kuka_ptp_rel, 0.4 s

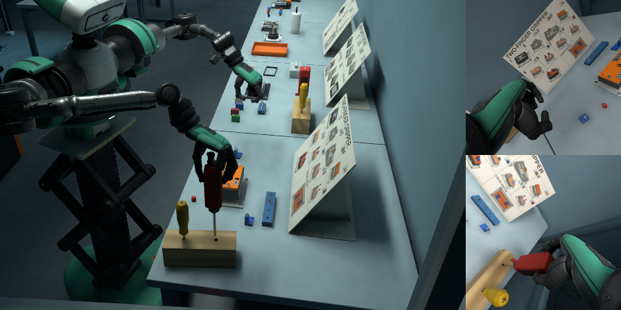R joints 126 51 -114 100 -100 59 -160, 579 -220 273, 13 -28 -95, 90 44 -1, 37, tips 15 18 125, 24 71 126, 7 70 126, -10 43 56, -20 39 54. L joints 62 87 -51 130 68 -68 45, 441 298 208, 1 -1 -100, -100 1 -1, 9, tips 18 -30 106, 18 -64 108, 6 -43 74, -10 -40 66, -21 -39 60. Torso joints 297. Base. Camera 975 -943 883, -36 75 -55, 90 43 0

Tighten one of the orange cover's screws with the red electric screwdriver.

R: PTP_REL {A1 2.60, A2 -4.26, A3 -0.43, A4 1.71, A5 0.10, A6 2.50, A7 6.57}
R: GRIP(21.7)
L: PTP_REL {A1 0.02, A2 0.22, A3 0.04, A4 -0.01, A5 0.21, A6 0.16, A7 -0.14}
